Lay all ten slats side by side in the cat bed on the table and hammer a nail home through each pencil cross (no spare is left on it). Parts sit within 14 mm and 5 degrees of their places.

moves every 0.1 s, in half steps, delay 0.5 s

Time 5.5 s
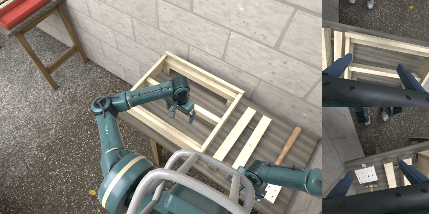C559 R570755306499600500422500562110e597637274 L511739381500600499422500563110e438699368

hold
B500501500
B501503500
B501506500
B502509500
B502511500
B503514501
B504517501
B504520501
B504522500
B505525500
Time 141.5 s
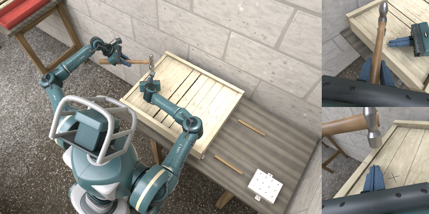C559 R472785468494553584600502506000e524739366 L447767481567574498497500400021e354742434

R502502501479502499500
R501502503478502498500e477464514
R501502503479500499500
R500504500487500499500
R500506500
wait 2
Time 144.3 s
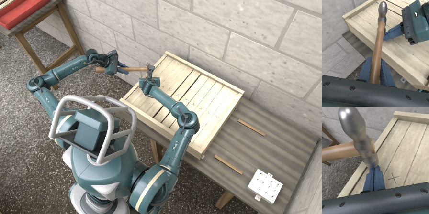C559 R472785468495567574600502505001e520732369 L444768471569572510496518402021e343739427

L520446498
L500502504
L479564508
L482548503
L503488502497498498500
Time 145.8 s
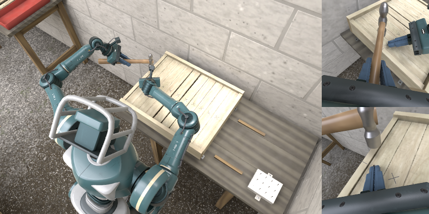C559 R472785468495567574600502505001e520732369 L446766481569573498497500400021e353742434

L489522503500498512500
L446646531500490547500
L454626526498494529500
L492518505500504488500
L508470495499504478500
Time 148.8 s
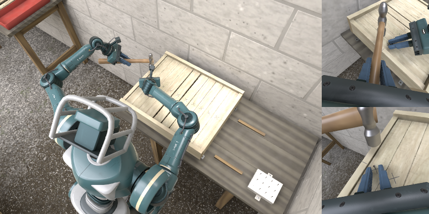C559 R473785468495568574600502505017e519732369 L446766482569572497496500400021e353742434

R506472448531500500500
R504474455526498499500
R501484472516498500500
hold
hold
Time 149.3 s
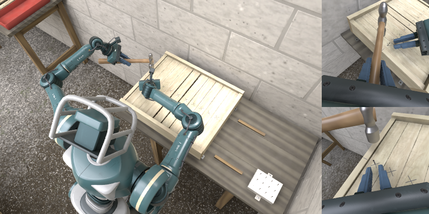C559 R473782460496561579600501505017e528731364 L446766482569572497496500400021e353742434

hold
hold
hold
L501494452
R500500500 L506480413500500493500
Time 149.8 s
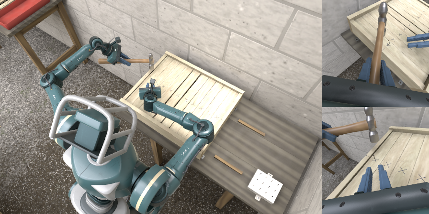C559 R474777453495548588600500505017e534734359 L446766482569572498496500400021e353742434

L526414427499500478500
L535380472499500474500
L488532497500500523500
L428706503500500573500
L441660501499500548500
L496498500499500495500
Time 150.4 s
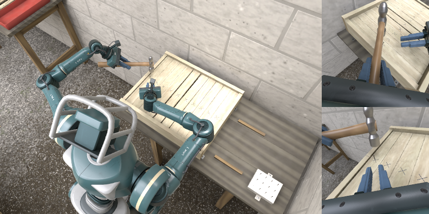C559 R474777453495548588600500505017e534734359 L447763470571571498497500400021e348740430

L518438497501500472500
L515458498502502471500
L512466500498502476500
L516446500499500478500
L538394500499500471500
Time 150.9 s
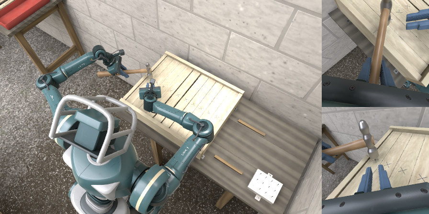C559 R474777453495548587600500505017e534734359 L442776470555583498497500400021e348741431

L543382498501500472500e518486516
L490538501501500522500
L428710503501498571500
L441660501499500548500
L495498497500502496500
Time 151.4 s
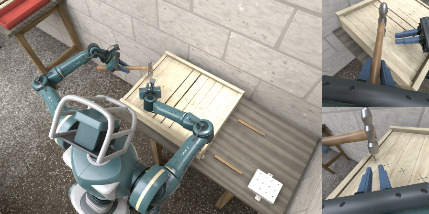C559 R474777453495548587600500505017e534734359 L447763469571570498497500400021e347740430

L518438494501502472500
L515456498500500469500
L512466500498500476500
L519444500499500478500
L536394498499500471500
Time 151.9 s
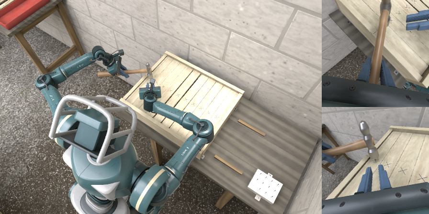C559 R474777453495548587600500505017e534734359 L442777470556583498497500400021e348740430

L542382500501500472500
L490540501501500522500
L429710501501498571500
L439666500500500547500
L492506498500502488500
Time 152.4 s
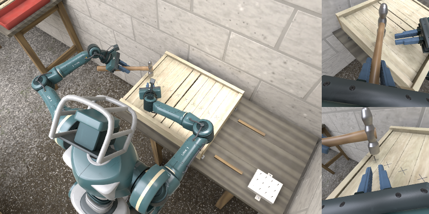C559 R474777453495548587600500505017e534734359 L447763469573569497496499400021e347739429

L518432497501502468500
L522442499499500471500
L512458500498500480500
L500464500500500484500
L496476500
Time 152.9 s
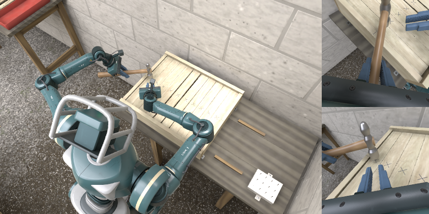C559 R474777453495548587600500505017e534734359 L442777470559581498497500400021e346741429

hold
hold
hold
L532424498500500484500e517492515
L549388500500500481500
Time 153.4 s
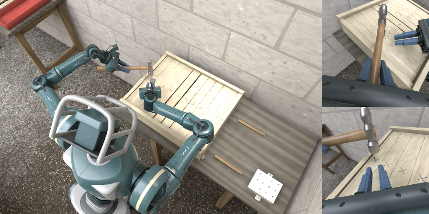C559 R474777453495548588600500505017e534734359 L445765469573568498497500400021e344739427

L499532502501500526500
L431712502500500573500
L441658501499500551500
L495496497500500496500
L518436497501500472500
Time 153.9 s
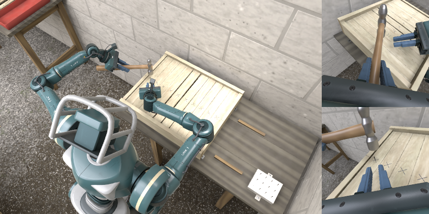C559 R474777453495548587600500505017e534734359 L449755469577564498497500400021e348739430

L514458499499502471500
L512468500498502476500
L517446499500500477500
L536394498502500471500
L543380498501500472500
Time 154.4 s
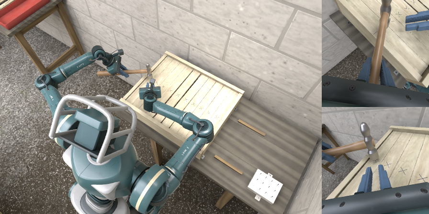C559 R474777453495548588600500505017e534734359 L443772470561580499497501400021e347740430

L491538499501500522500
L428710503501498571500e503508502
L441660501498500550500e494508494
L494496499499500497500e493494496
L518436497501500472500
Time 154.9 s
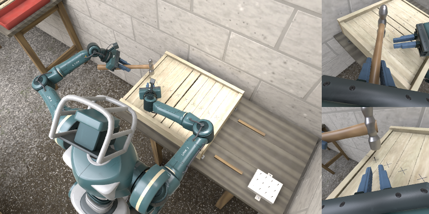C559 R474777453495548587600500505017e534734359 L450755470577564498496501400021e348739431

L515456498500502469500
L510468499498502476500
L516446500499500478500
L536394498499498471500
L543380498499500471500
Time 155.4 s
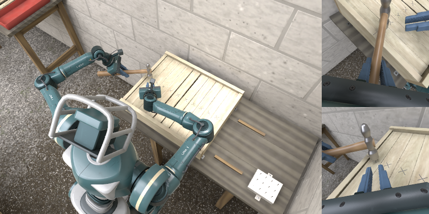C559 R474777453495548588600500505017e534735359 L444773470562579498497500400021e347740430

L490540501501500522500
L430708504503500572500
L441660501500500549500
L495498497500500496500
L516438496499500474500
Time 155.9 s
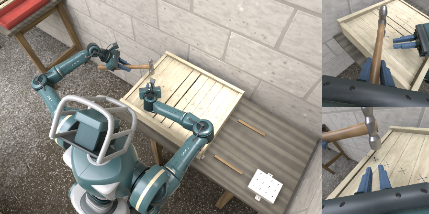C559 R474777453495548587600500505017e534734359 L450755469578563497497500400021e347739430

L515456498499502471500
L512468500498502476500
L516444500500500477500
L536394498502498471500
L545378499501500472500
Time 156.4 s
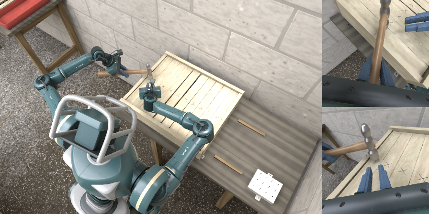C559 R474777453495548588600500505017e534734359 L444773470563578499497500400021e346740429

L490538501501500522500
L428710503501500571500e503508502
L436668501498500546500
L491502499500500488500
L519434495500500469500
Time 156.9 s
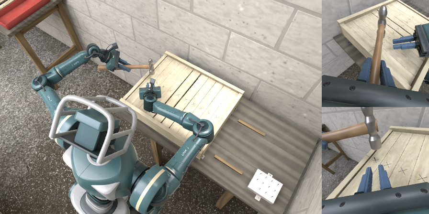C559 R474777453495548587600500505017e534734359 L450755469579562498497500400021e347739430

L523442497501500472500
L512458500498502480500
L500464500499500486500
L496478500501500491500
hold
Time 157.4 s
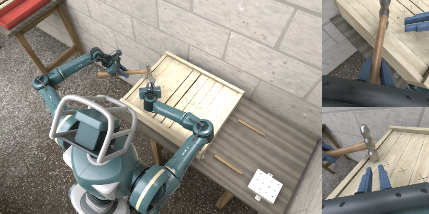C559 R474777453495548588600500505017e534734359 L444773470567575498497500400021e345739428

hold
hold
L532424498500500484500
L549386497500500481500
L498532499501500526500
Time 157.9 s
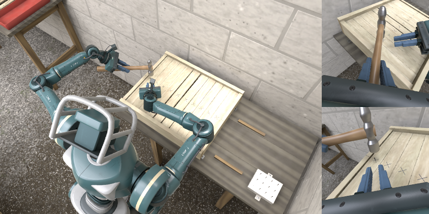C559 R474777453495548588600500505017e534734359 L445765469575566497496500400021e344739427

L431710502500498573500
L440662503499500551500
L495498497500502496500
L516436496501502472500
L515456498499500471500
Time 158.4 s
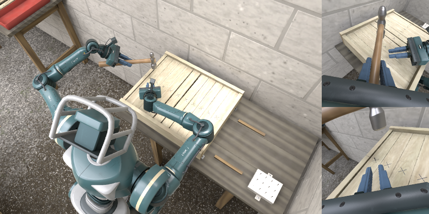C559 R474777453495548588600500505017e534734359 L450758469574568498496501400021e348739431

L512468500498500476500
L517446499500500477500
L536392498502500471500
L545376499501500472500
L492534502501500522500e513498510
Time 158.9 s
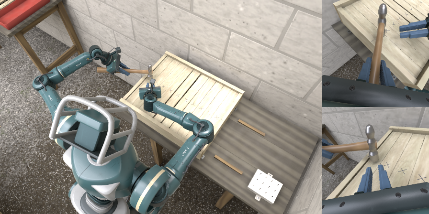C559 R474777453495548588600500505017e534735359 L444771469567574498497500400021e346740429

L429708501501500571500e505508503
L439662500499500551500
L494500499499500495500
L515440498501500472500
L514458497499500471500
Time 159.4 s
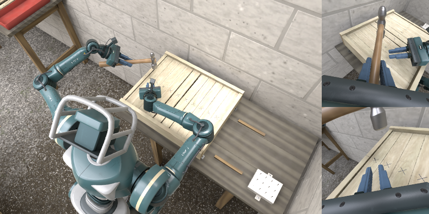C559 R474777453495548588600500505017e534734359 L450757470574567498497501400021e348739430

L510468499498502476500
L518444501500500477500
L538392500501500472500
L546374498501500472500
L491534499501500522500
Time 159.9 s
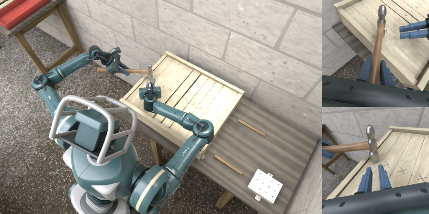C559 R474777453495548588600500505017e534734359 L444771469568573498497500400021e345739428

L429706501501498571500
L441662501499500551500
L494502499499502495500
L515442498501500472500
L513460498500500469500
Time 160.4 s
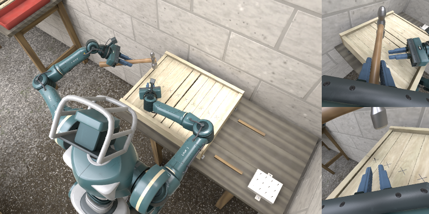C559 R474777453495548588600500505017e534734359 L450757469575566498497501400021e347739430

L512468500498500476500
L516446500499500478500
L539388498501500472500
L548370499501500472500e518492516
L493530500501500522500e511498509
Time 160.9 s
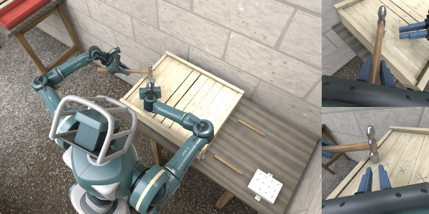C559 R474777453495548587600500505017e534735359 L445771469570572498497500400021e345740428

L428710503501500571500e502508501
L433670502498500546500e489508491
L485510498500502488500
L514438497500500469500
L520446498501500472500
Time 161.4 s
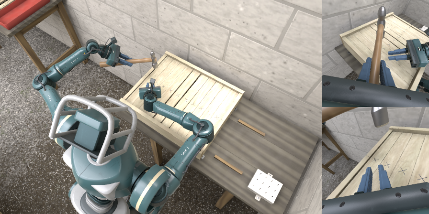C559 R474777453495548588600500505017e534734359 L450757469576565498497501400021e347738430

L510460499498500480500
L498464499499500486500
L496476500501500491500
hold
hold
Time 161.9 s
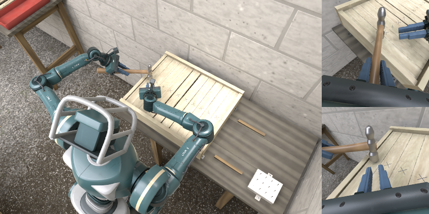C559 R474777453495548587600500505017e534735359 L445770469572569498497500400021e344739427

hold
L535420500500500484500
L555380498500500481500
L501528498501500526500
L431710502501500575500
L435666503499500551500
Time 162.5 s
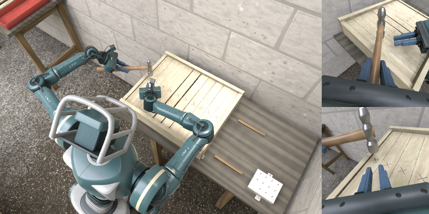C559 R474777453495548587600500505017e534735359 L444766469576565498497500400021e342738426

L489504498500500496500
L512444496499500474500
L514460497499502471500
L510468499498502476500
L516446500499500478500
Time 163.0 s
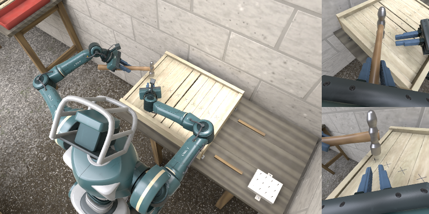C559 R474777453495548587600500505017e534735359 L442779470557582498497500400021e347740430

L538388500501500472500
L548368499502500471500
L493530500502500520500e511498509
L428708503501498571500e503506502
L439664500499500551500e496510495
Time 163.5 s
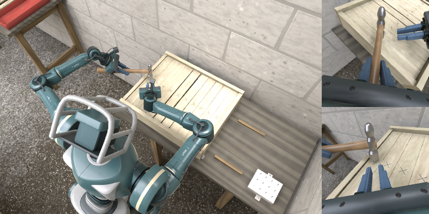C559 R474777453495548587600500505017e534735359 L444769469572569497496500400021e344739427

L495504497499502495500e489502491
L515446495499502474500e484494488
L513462498499500471500e482490487
L511468502498500476500e487492490
L518444501500500477500e494498494
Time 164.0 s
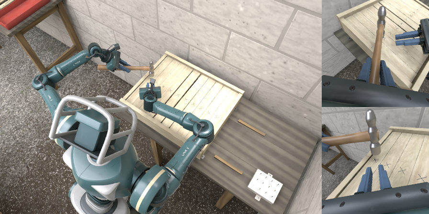C559 R474777453495548587600500505017e534734359 L442779470558581499497500400021e346740429

L538386500502500471500e508496507
L547368496501500472500
L493528500501500522500
L428708503501500571500
L438668502499500551500
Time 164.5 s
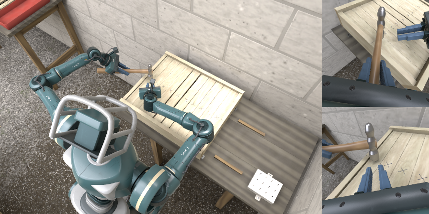C559 R474777453495548587600500505017e534734359 L445769470573568497497500400021e344738427

L492508498499500497500
L516448496499500474500
L513460498500500469500
L510468499498502476500
L516444500500500477500
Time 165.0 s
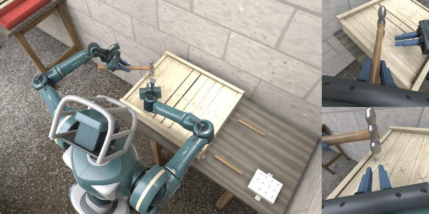C559 R474777453495548587600500505017e534734359 L442778470559580498497500400021e346740429

L540386499502500471500
L548364499501500472500
L493528500501500522500
L430706504501498571500e500510500
L436676501499500548500e487504490
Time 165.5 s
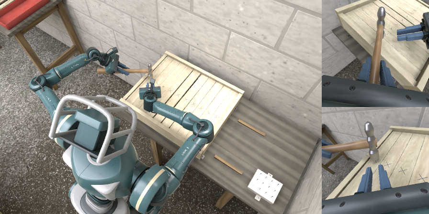C559 R474777453495548587600500505017e534734359 L444769469574568497496500400021e343739427

L488514500500502488500
L514446497500500469500
L520446498499500474500
L510458499498500480500
L501462498500500484500
